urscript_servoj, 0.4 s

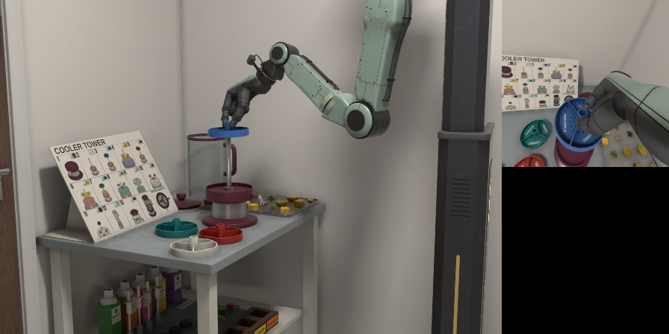R joints 24 4 122 13 -84 22, 580 -123 313, 24 35 -91, 83 -56 0, 7, tips 20 38 149, 21 75 150, 9 54 76, -13 51 67. Torso joints 832. Camera -238 1842 548, 35 -92 -17, -93 -36 -1
servoj([0.4194, 0.0715, 2.1244, 0.2305, -1.4668, 0.3893])
rq_move(239)
set_thumb([0.020, 0.038, 0.149])
set_index([0.021, 0.075, 0.150])
set_middle([0.009, 0.054, 0.076])
set_ring([-0.013, 0.051, 0.067])
set_torso([0.832])

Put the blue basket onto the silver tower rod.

servoj([0.4142, 0.0055, 1.9940, 0.2262, -1.2747, 0.3611])
rq_move(255)
set_thumb([0.021, 0.046, 0.147])
set_index([0.022, 0.066, 0.148])
set_ring([-0.013, 0.051, 0.068])
